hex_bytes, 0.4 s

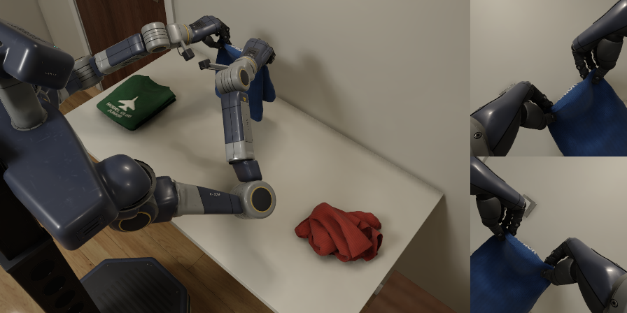R 67 788 1031, 24 79 57, 31 -62 72, 2, tips 16 36 126, 20 54 126, 6 53 127, -13 47 122, -28 49 109. L -28 788 1113, 52 79 34, -66 62 -43, 2, tips 16 -35 126, 22 -53 126, 4 -53 127, -13 -48 122, -28 -49 110. Base. Camera 1897, 0 77 64, 100 0 0

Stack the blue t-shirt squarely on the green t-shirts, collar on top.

7FB800804800800800FFF8008008008008008008008008008008008008008008008037FE805800800800FFF800800800800800800800800800800800800800800800718D71852
